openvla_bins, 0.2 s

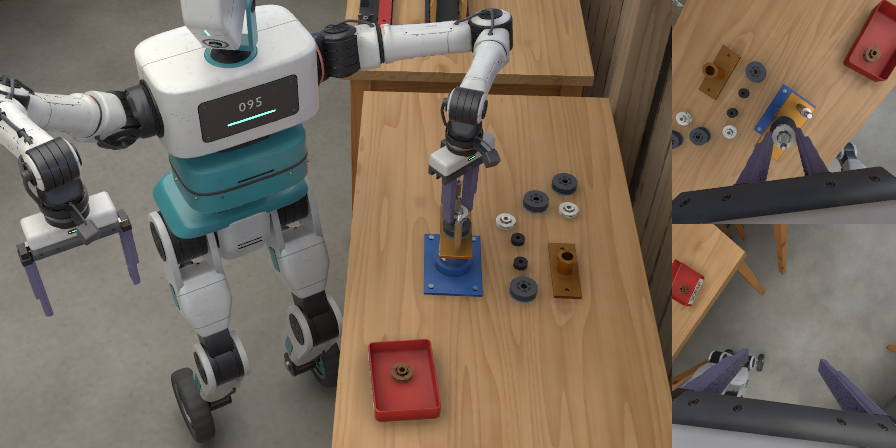R -380 102 1484, 2 71 70, -89 33 -31, 128. L 241 -28 1896, 3 71 70, -78 45 -43, 40. Camera 2301, -2 -71 -70

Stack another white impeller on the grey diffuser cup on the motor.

128 128 128 128 128 128 255 128 136 136 128 128 128 71
